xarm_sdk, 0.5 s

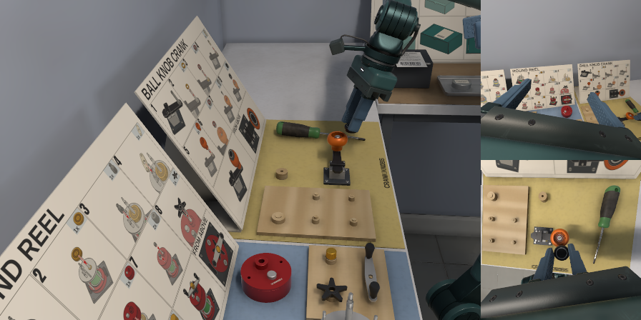R 412 -257 96, 34 -2 -94, -8 -100 -1, 28. L 497 167 409, 85 -47 -24, -52 -82 -24, 110. Camera 799 538 546, -16 -84 -52, -97 22 -5
right.set_servo_cartesian([411.9, -256.6, 96.0, -179.5, -19.6, -4.8])
right.set_gripper_position(216)
left.set_servo_cartesian([497.2, 166.6, 409.2, -135.6, -70.2, -75.3])
left.set_gripper_position(850)

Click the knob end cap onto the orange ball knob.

right.set_servo_cartesian([439.0, -259.3, 91.0, -179.5, -19.7, -4.9])
right.set_gripper_position(2)
left.set_servo_cartesian([497.7, 166.7, 409.2, -135.6, -70.2, -75.2])
